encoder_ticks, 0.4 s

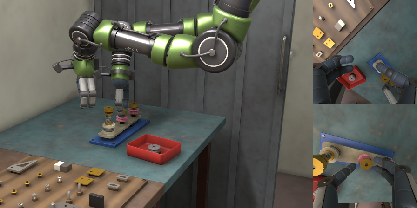R joints -19 24 61 30 -85 86, 567 -23 87, 6 -16 -99, 34 -92 17, 40, tips 0 -29 145, 12 28 146, -12 28 147. L joints 2 10 89 31 -73 128, 579 182 154, 0 0 -100, 67 -74 0, 46, tips 0 32 130, 12 -31 131, -12 -31 131. Torso joints 829. Base. Camera -99 1277 560, 37 -88 -30, -92 -39 2
1835,2317,2737,2392,1076,3023,40,0,-29,145,12,28,146,-12,28,147,2068,2165,3063,2401,1212,3505,46,0,32,130,12,-31,131,-12,-31,131,829,0,0,2048

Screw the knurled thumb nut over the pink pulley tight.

1882,2250,2980,2386,974,3200,66,0,-43,145,12,42,146,-12,42,147,2068,2165,3063,2400,1212,3505,46,0,32,129,12,-31,131,-12,-31,131,829,0,0,2048
